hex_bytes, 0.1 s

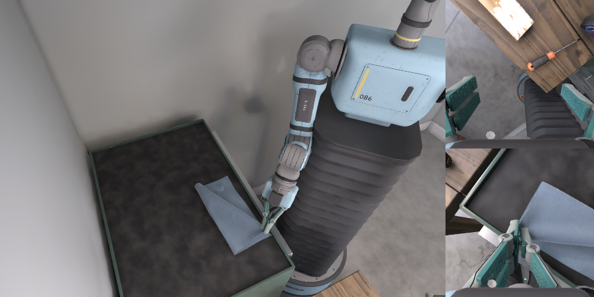R 153 780 417, -21 92 -35, -86 0 50, 1. L 503 676 150, 0 100 0, -94 0 34, 120. Camera 833, 2 74 68, 100 -3 0

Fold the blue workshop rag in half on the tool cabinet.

800800800800800800FFE800800800800800800000
